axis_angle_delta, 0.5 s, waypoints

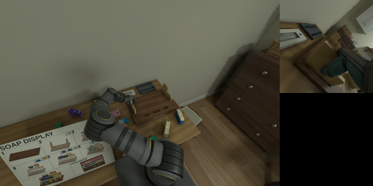R 510 -30 39, -4 -12 -99, 0 -99 12, 7, tips 12 28 104, 20 47 105, 5 48 105. Base. Camera 11 127 735, 61 -28 -74, -41 -91 0

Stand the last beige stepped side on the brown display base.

position: -0.3 0.1 -1.0; rotation: 0.00 -1.00 0.02 4.5; gripper: 0.0; thumb: 0.3 1.9 -0.7; index: -0.3 -1.1 -0.5; middle: 0.0 -1.0 -0.5
base: 0.0 0.0 0.0
